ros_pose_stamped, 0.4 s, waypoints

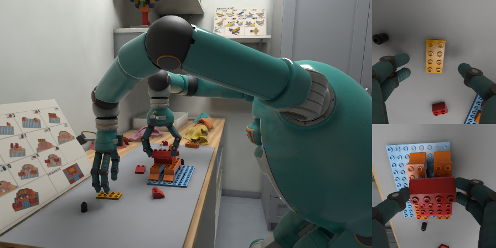R 461 42 103, -4 0 -100, 100 -2 -4, 58, tips 0 -40 145, 12 36 146, -12 36 146. L 572 211 59, 0 1 -100, 5 -100 -1, 68, tips 0 43 146, 12 -42 146, -12 -42 147. Base. Camera 259 883 338, 14 -98 -16, -99 -14 1
right_pose: {position: {x: 0.4611, y: 0.0423, z: 0.1033}, orientation: {x: -0.713, y: -0.701, z: 0.011, w: 0.014}}
right_gripper: {position: 0.0585}
right_thumb: {thumb_x: 0.0000, thumb_y: -0.0400, thumb_z: 0.1453}
right_index: {index_x: 0.0115, index_y: 0.0355, index_z: 0.1464}
right_middle: {middle_x: -0.0115, middle_y: 0.0357, middle_z: 0.1465}
left_pose: {position: {x: 0.5717, y: 0.2107, z: 0.0586}, orientation: {x: -1.000, y: -0.023, z: -0.002, w: 0.004}}
left_gripper: {position: 0.0682}
left_thumb: {thumb_x: 0.0000, thumb_y: 0.0434, thumb_z: 0.1457}
left_index: {index_x: 0.0115, index_y: -0.0419, index_z: 0.1465}
left_middle: {middle_x: -0.0115, middle_y: -0.0419, middle_z: 0.1467}
base: {forward: 0.0000, left: 0.0000, turn_left: 0.000}

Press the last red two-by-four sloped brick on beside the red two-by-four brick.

right_pose: {position: {x: 0.4612, y: 0.0418, z: 0.1035}, orientation: {x: -0.712, y: -0.701, z: 0.010, w: 0.016}}
right_gripper: {position: 0.0440}
right_thumb: {thumb_x: 0.0000, thumb_y: -0.0258, thumb_z: 0.1433}
right_index: {index_x: 0.0115, index_y: 0.0246, index_z: 0.1445}
right_middle: {middle_x: -0.0115, middle_y: 0.0248, middle_z: 0.1445}
left_gripper: {position: 0.0896}
left_thumb: {thumb_x: 0.0000, thumb_y: 0.0584, thumb_z: 0.1477}
left_index: {index_x: 0.0115, index_y: -0.0569, index_z: 0.1485}
left_middle: {middle_x: -0.0115, middle_y: -0.0569, middle_z: 0.1487}
